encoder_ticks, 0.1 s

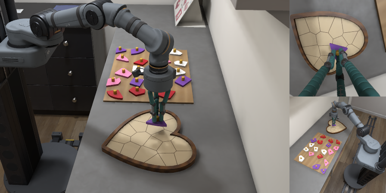R joints 30 -1 64 47 -23 82 -66, 637 -316 884, 0 0 -100, -25 97 0, 14. Torso joints 756. Base. Camera 654 -1272 1622, -5 83 -56, 100 6 0
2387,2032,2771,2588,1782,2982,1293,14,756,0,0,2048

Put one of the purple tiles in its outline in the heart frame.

2388,2032,2767,2595,1784,2978,1294,8,756,1,-55,2048
